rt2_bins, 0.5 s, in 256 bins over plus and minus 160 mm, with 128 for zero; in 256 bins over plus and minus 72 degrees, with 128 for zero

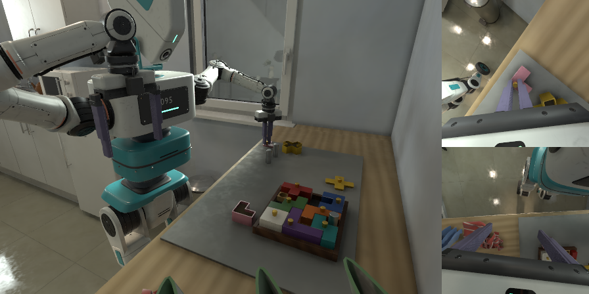R 285 -215 304, 0 0 -100, 0 100 0, 128. L 189 597 33, 0 0 -100, 55 84 0, 14. Base. Camera 831 -539 537, -59 71 -38, 77 64 -1

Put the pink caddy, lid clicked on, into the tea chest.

0 128 128 128 128 128 128 0 145 91 179 128 128 128 255 128 128 128
